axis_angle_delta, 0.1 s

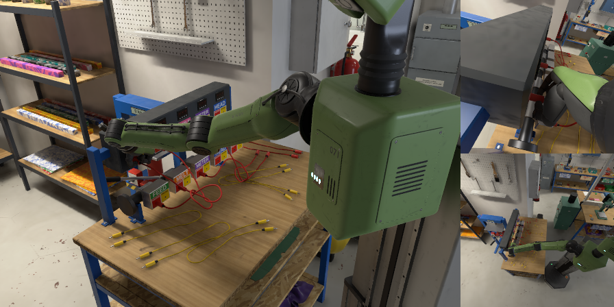R 384 -730 210, 20 -29 -93, -88 -47 -4, 2, tips 14 35 105, 18 58 107, 6 45 62, -10 43 55. Base. Camera 445 464 855, -28 -84 -47, -94 34 -3

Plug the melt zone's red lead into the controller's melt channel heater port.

position: 0.6 -0.4 0.4; rotation: -0.44 -0.82 0.36 1.6; gripper: 0.0; thumb: 0.5 1.9 -1.1; index: 0.4 -2.0 -1.3; middle: 0.0 0.0 0.0; ring: 0.0 0.0 0.0
base: 0.0 0.0 0.0
